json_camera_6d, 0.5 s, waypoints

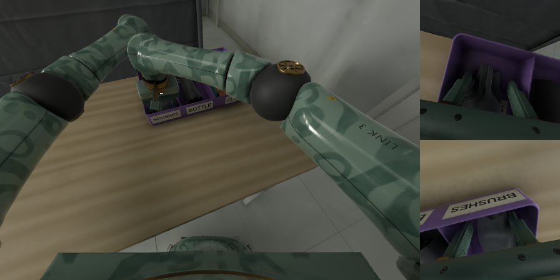R -166 -112 512, -14 39 91, -93 27 -26, 62. L -243 -290 622, -11 11 99, 93 -33 15, 62. Base. Head 0 57. Camera 401, 0 -54 -84
{"right": {"position": [-0.166, -0.112, 0.512], "rotation": [0.347, 0.879, -0.328, -0.927, 0.269, -0.261], "gripper": 0.062}, "left": {"position": [-0.243, -0.290, 0.622], "rotation": [-0.346, -0.936, 0.069, 0.931, -0.333, 0.146], "gripper": 0.062}, "base": [0.000, 0.000, 0.000], "head": [-0.002, 0.999]}

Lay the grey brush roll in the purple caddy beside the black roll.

{"right": {"position": [-0.164, -0.124, 0.487], "rotation": [0.347, 0.878, -0.328, -0.927, 0.269, -0.261], "gripper": 0.065}, "left": {"position": [-0.242, -0.306, 0.600], "rotation": [-0.345, -0.936, 0.069, 0.932, -0.333, 0.146], "gripper": 0.065}, "base": [0.000, 0.000, 0.000], "head": [-0.005, 0.998]}
